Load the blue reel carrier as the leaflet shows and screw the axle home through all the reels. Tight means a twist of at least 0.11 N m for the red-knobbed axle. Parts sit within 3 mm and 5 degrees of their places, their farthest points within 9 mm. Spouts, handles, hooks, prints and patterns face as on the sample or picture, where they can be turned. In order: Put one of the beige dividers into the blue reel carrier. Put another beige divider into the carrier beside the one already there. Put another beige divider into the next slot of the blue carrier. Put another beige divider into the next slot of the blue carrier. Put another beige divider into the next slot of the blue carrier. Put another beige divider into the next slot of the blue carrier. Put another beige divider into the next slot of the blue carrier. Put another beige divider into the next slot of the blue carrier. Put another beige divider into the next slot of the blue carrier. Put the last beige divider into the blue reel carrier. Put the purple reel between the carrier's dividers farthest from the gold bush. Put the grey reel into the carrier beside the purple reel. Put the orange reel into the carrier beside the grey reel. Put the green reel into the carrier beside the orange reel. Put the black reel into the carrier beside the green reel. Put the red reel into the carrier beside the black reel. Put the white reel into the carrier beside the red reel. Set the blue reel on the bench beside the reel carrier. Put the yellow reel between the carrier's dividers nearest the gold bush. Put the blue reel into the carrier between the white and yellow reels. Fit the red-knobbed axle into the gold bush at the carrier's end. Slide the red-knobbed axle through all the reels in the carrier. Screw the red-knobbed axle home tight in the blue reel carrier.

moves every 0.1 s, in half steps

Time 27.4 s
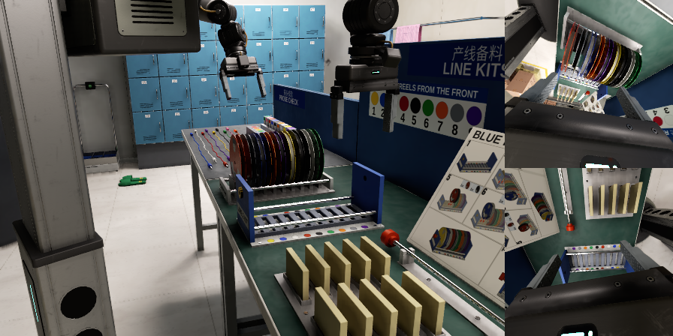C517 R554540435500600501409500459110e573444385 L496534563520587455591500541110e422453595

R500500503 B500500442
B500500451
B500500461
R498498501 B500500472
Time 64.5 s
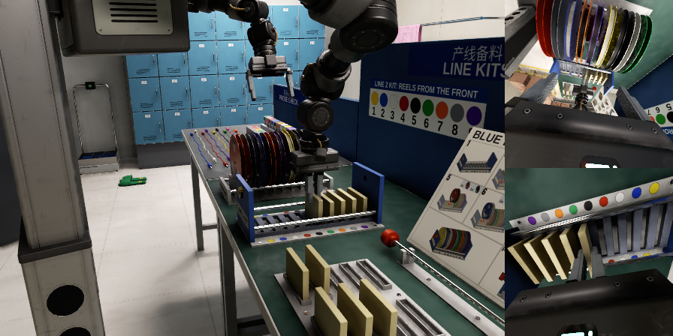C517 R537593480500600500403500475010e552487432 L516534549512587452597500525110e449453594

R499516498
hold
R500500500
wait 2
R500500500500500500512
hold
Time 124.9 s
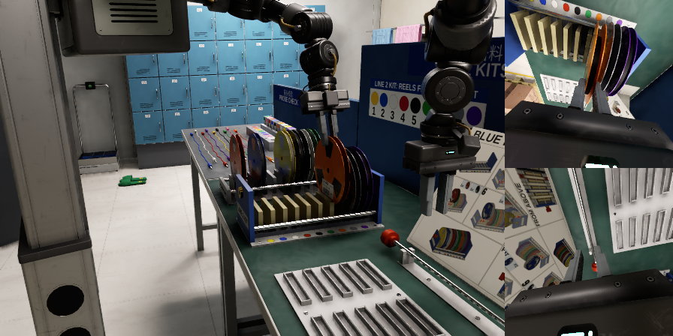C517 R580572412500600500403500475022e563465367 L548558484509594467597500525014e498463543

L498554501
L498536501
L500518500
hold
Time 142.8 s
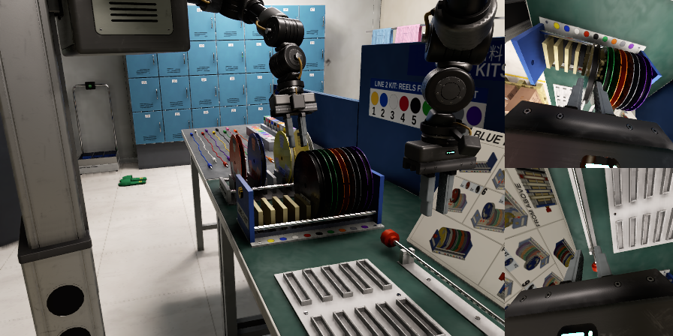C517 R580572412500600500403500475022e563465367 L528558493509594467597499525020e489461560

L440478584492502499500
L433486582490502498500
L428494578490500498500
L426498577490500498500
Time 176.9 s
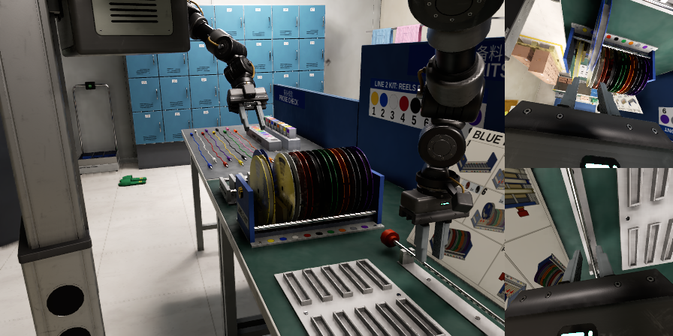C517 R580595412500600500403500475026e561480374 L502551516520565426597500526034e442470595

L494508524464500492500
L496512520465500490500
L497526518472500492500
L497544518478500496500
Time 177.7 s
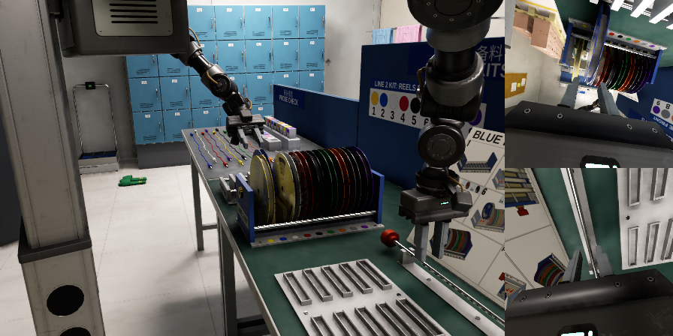C517 R580595412500600500403500475026e561480374 L501564522524539411596501526034e438487592

R499500498
hold
hold
L501512492
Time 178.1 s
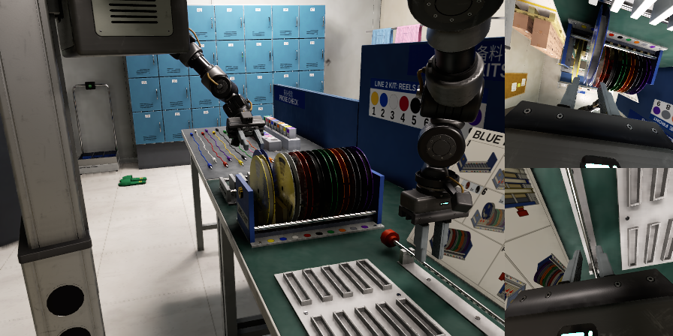C517 R580595412500600500403500475026e561480373 L501565521524539411597501526034e438488592

L506526482
L507534475
L509532477
L504528480
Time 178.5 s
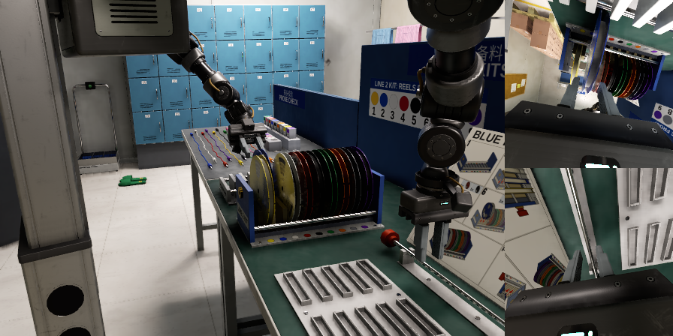C517 R580595412500600500403500475026e561480373 L502570518524539411597501526034e441492589

L502520487502500499500
L500510494
hold
hold
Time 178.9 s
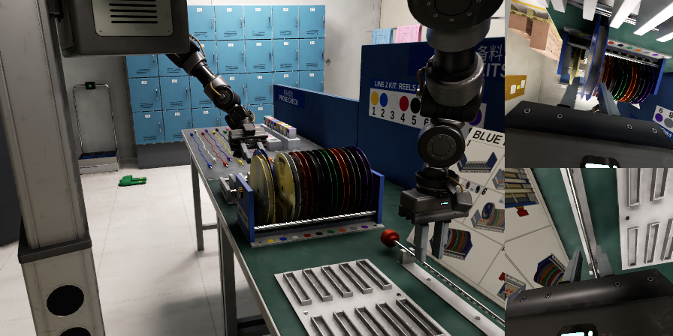C517 R580595412500600500403500475026e561480373 L503573516524539411597500526034e442494587

L499500498500500500496
hold
L500500500500500500496
hold
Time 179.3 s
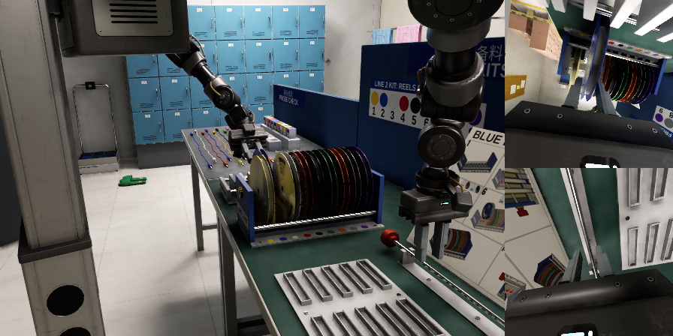C517 R580595412500600500403500475026e561480373 L503573516524539411597500526027e442494587

L500500500500500500496
hold
L500500500500500500496
hold
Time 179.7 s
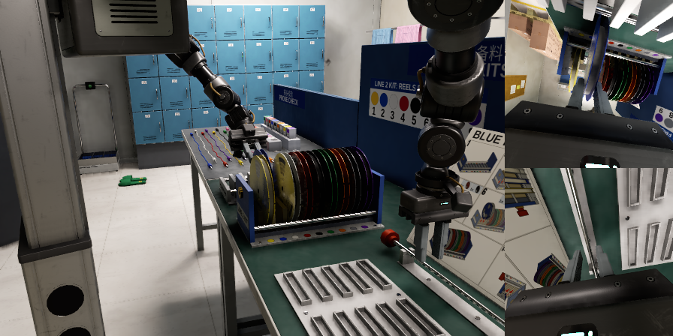C517 R580595412500600500403500475026e561480373 L503573516524539411597500526019e442494587

L500498500500500500496
hold
L500500500500500500496
hold
L500500500500500500496
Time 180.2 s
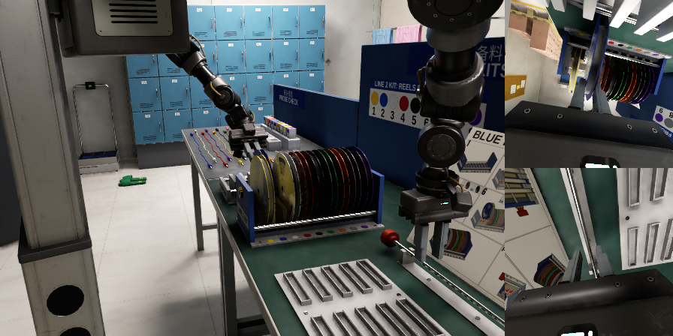C517 R580595412500600500403500475026e561480373 L503573516524539411597500526014e442494587

hold
L499492498504500502500
L499476496511500504500
L502456490521500506500e510442521
L503442482529502506500e521424521
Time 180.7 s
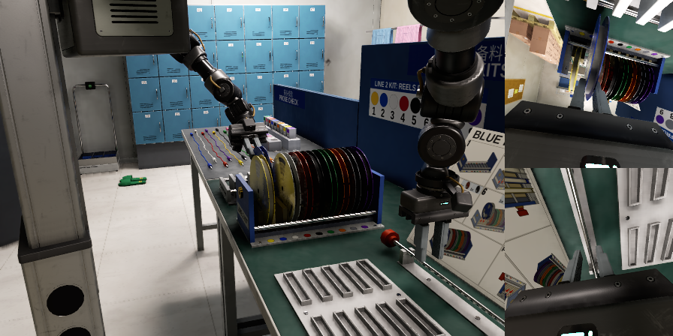C517 R580595412500600500403500475026e561480374 L503571515523545414596500526014e443489589

L503434473533502508500
L501440467538502510500
L503442463538502510500
L503444461538502510500
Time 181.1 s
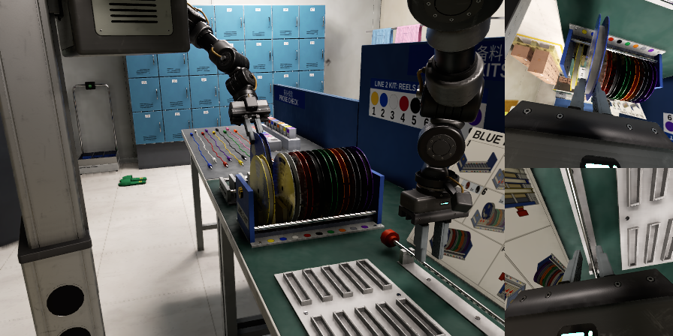C517 R580595412500600500403500475026e561480374 L503559510519566428597500526014e450473591

L506450458538500510500
L509458450538500510500
L513474439539502509500e621438419
L515488429539502509500e631442395
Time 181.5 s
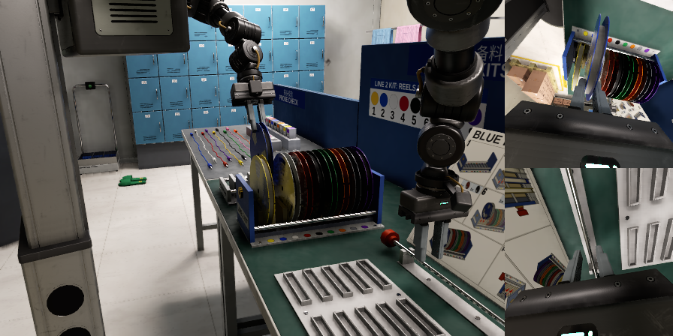C517 R580595412500600500403500475026e561480374 L505549499513586451597500525014e469461582

L518500423540500510500
L519504421539500511500
L520502419539500511500
L519502421539500509500
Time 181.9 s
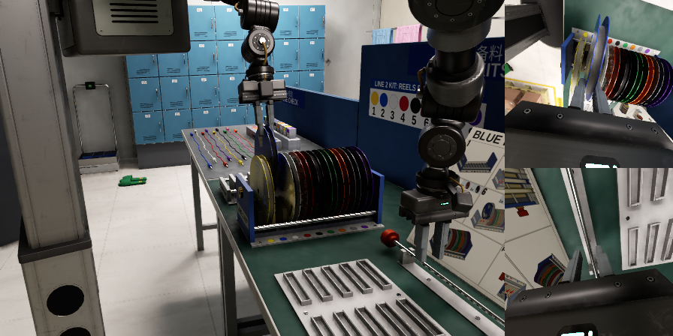C517 R580595412500600500403500475026e561480374 L509550484506597476597500525014e494452553

L517500422538500507500
L515502426536500508500e548478326
L514500437531500508500
L510500454522500504500
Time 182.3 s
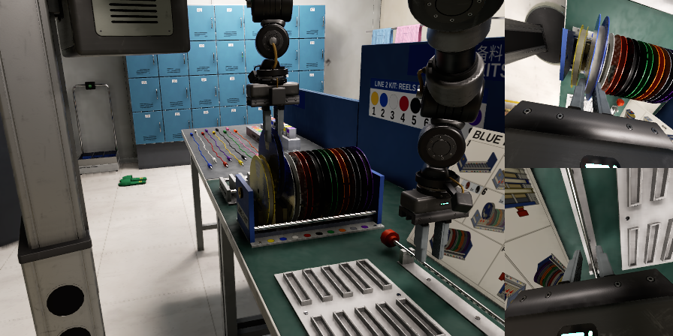C517 R580595412500600500403500475026e561480374 L512550469500600501597500525014e505448519

L505498472513500502500e506510442
hold
hold
hold
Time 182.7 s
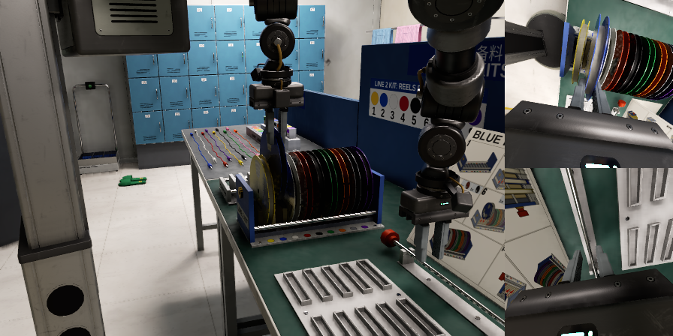C517 R580595412500600500403500475026e561480374 L513550466499600507597500525014e505449512

hold
L502524499
L502548499e503550497
L500564500e500572500
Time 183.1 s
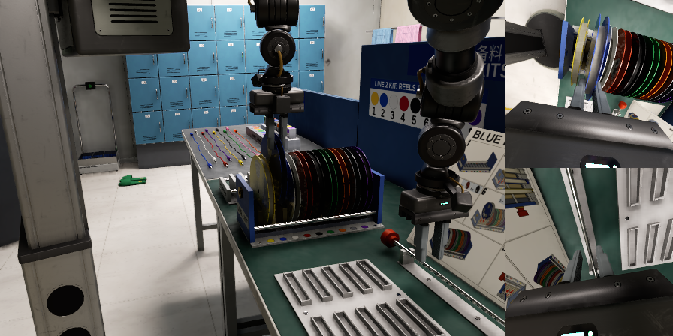C517 R580595412500600500403500475026e561480374 L513555466498600507597500525014e506453512

L500562503e497576503
L500552503e496568501
L498538501e496548498
L499520498
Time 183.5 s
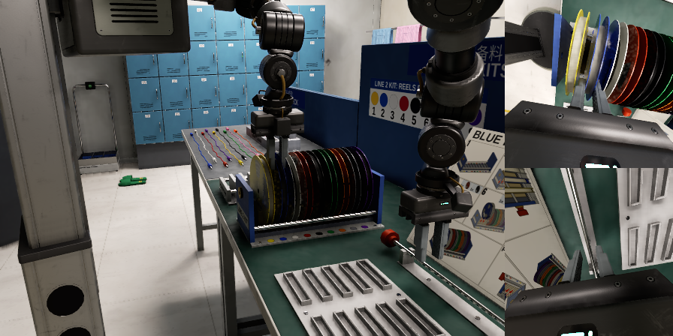C517 R580595412500600500403500475026e561480374 L513566466498600507597500525014e505466512

hold
L498502501500500500500
hold
hold
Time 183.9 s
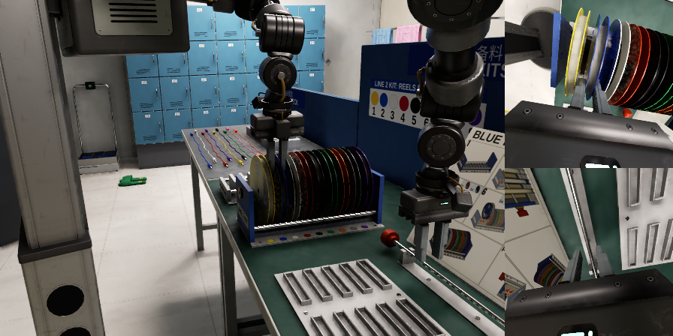C517 R580595412500600500403500475026e561480374 L513566466499600507597500525014e505467512

L500502500500500500510
L498502501500500500506
hold
hold
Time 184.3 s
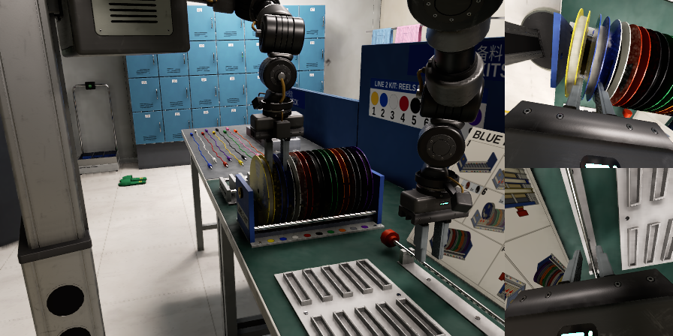C517 R580595412500600500403500475026e561480374 L513566466498600507597500525023e505467512

L500500500
hold
hold
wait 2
L500466500
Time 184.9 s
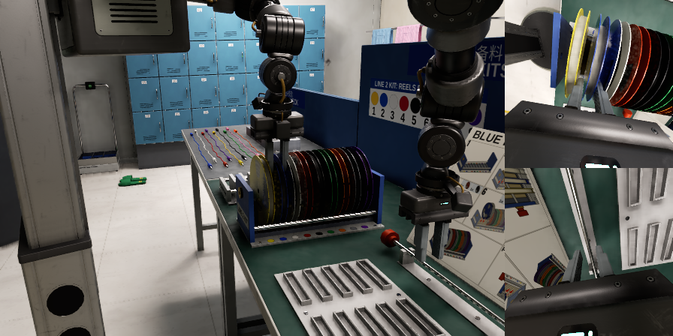C517 R580595412500600500403500475026e561480374 L513566466498600507597500525020e505467512

L498434504
L494424529490500498500
L486438557480500496500
L481456588472500492500
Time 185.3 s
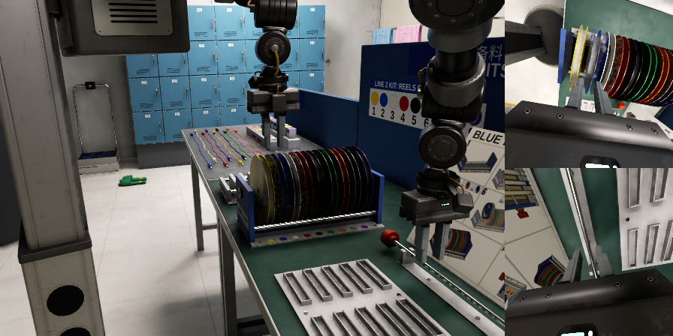C517 R580595411500600500403500475026e561480374 L512552473501600499597500525020e504459525

L477470605468500493500
L473476613465500493500
L474478607465500493500e394504687
L475480593469500492500
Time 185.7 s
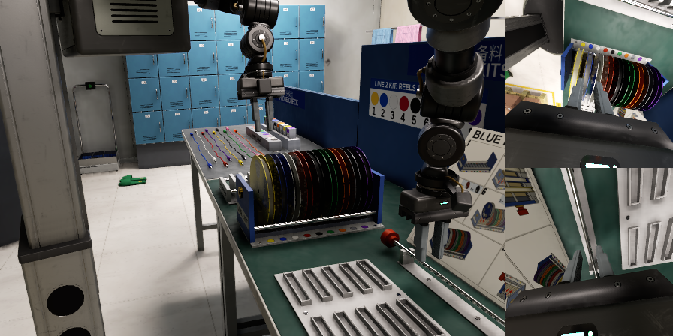C517 R580595412500600500403500475026e561480374 L507548494506597476597500525020e488458561

L480484578476500494500
L488490545485500497500
L496496517
hold
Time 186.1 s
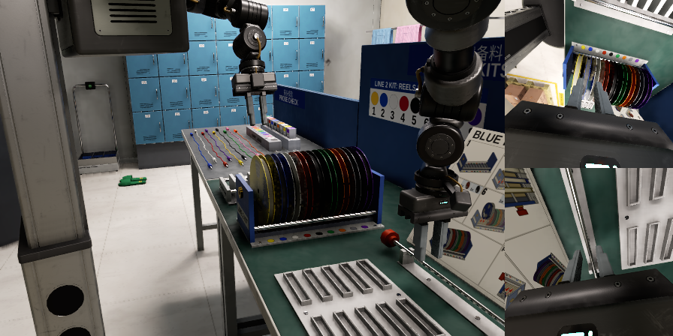C517 R580595412500600500403500475026e561480374 L504546503508594467597500525020e474460577

hold
hold
hold
hold
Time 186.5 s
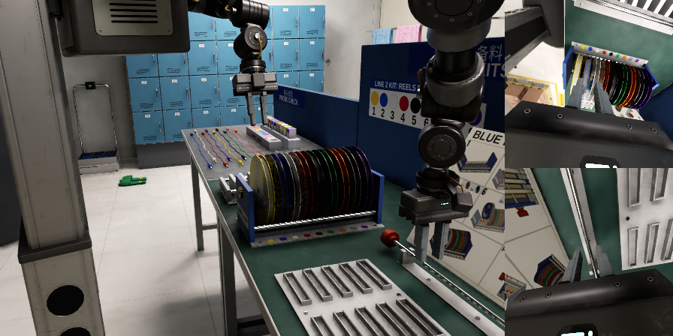C517 R580595412500600500403500475026e561480374 L504546502508594467597500525020e474460577

L500500503
hold
L500500500
hold
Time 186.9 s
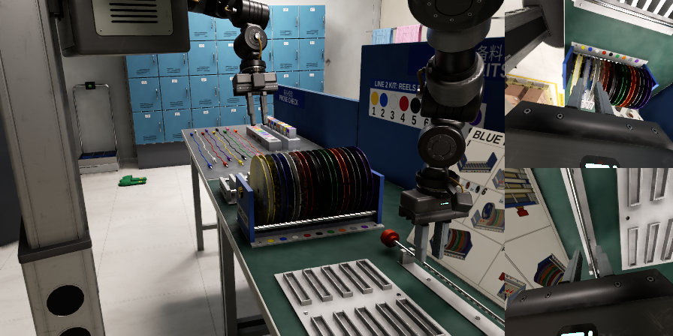C517 R580595412500600500403500475026e561480374 L505546502508594467597500525020e474460577

hold
R500518500
R500538500
R499544498e497526524
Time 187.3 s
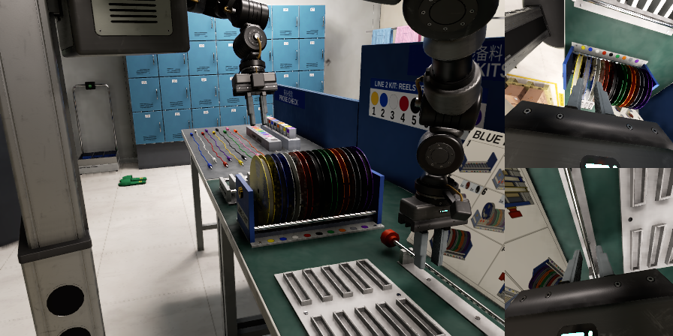C517 R580600412500600500403500475026e561483375 L504546503508594467597500525020e474460577

R500532500e497518518
R503516500
hold
hold
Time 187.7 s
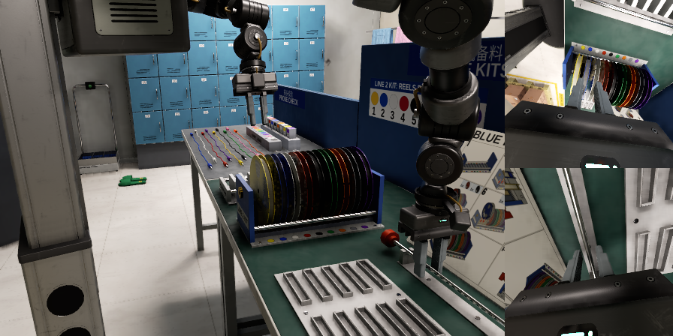C517 R580603412500600500403500475026e560485377 L504546503508594467597500525020e474460577

R499500498500500500474
R499500498
hold
hold
